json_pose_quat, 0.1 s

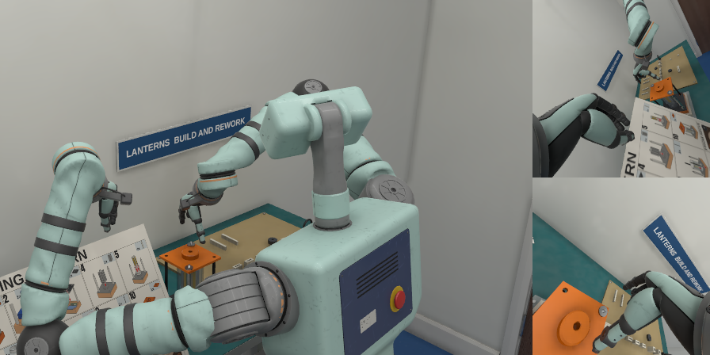R 475 -76 192, 2 -6 -100, 95 -32 3, 60, tips 12 -10 103, 13 89 104, 5 37 62. L 426 200 323, 10 -14 -99, -58 80 -17, 9, tips 13 -29 105, 18 -50 105, 4 -50 106. Base. Camera -573 1013 957, 57 -73 -39, -78 -63 5
{"right": {"position": [0.475, -0.076, 0.192], "rotation": [0.028, 0.813, 0.582, -0.009], "gripper": 0.060, "thumb": [0.012, -0.010, 0.103], "index": [0.013, 0.089, 0.104], "middle": [0.005, 0.037, 0.062]}, "left": {"position": [0.426, 0.200, 0.323], "rotation": [0.027, -0.307, 0.948, -0.082], "gripper": 0.009, "thumb": [0.013, -0.029, 0.105], "index": [0.018, -0.050, 0.105], "middle": [0.004, -0.050, 0.106]}, "base": [0.000, 0.000, 0.000]}

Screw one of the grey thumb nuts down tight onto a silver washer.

{"right": {"position": [0.471, -0.091, 0.196], "rotation": [0.025, 0.840, 0.542, -0.008], "gripper": 0.049, "thumb": [0.012, -0.002, 0.104], "index": [0.013, 0.075, 0.106]}, "left": {"position": [0.426, 0.200, 0.324], "rotation": [0.027, -0.307, 0.948, -0.081], "gripper": 0.008}}
